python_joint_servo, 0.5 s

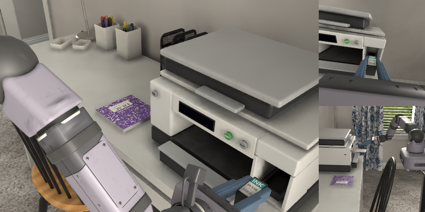R joints 74 68 70 92 67 44, 465 -503 136, 96 -3 -27, -3 -100 0, 31. Torso joints 751. Camera 25 -710 604, 58 62 -53, 74 -68 0
arm.servo_j([1.291, 1.188, 1.229, 1.614, 1.161, 0.762])
arm.gripper.move(0.031)
torso.move(0.751)

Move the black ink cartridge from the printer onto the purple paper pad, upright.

arm.servo_j([1.270, 1.018, 1.628, 1.668, 1.209, 0.511])
arm.gripper.move(0.000)
